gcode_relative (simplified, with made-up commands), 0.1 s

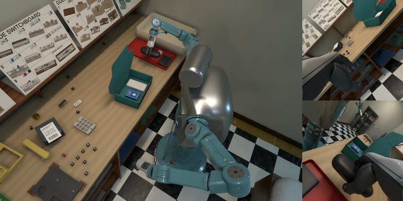R 372 -496 925, 0 0 -100, 29 96 0, 54, tips 16 15 124, 21 84 125, 4 84 125. L 335 397 938, 0 0 -100, -87 50 0, 40, tips 15 -19 124, 21 -74 125, 4 -74 125. Base. Camera 354 730 2017, -2 -58 -81, -99 -8 8

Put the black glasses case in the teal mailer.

T1 G91 G1 X3.3 Y24.5 Z0.9 A-0.2 B0.0 C4.0 S38.7
